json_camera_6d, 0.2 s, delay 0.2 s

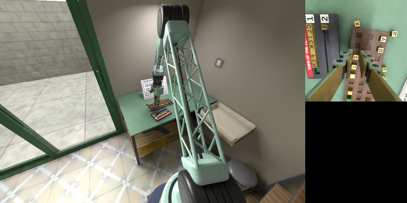R 43 32 1121, 0 77 64, -45 -57 69, 19. Base. Camera 804, 0 -77 -64
{"arm": {"position": [0.043, 0.032, 1.121], "rotation": [-0.892, 0.287, -0.349, -0.452, -0.569, 0.687], "gripper": 0.019}, "base": [0.000, 0.000, 0.000]}

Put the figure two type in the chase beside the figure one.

{"arm": {"position": [0.042, 0.034, 1.121], "rotation": [-0.892, 0.288, -0.349, -0.452, -0.570, 0.686], "gripper": 0.019}, "base": [0.000, 0.000, 0.000]}
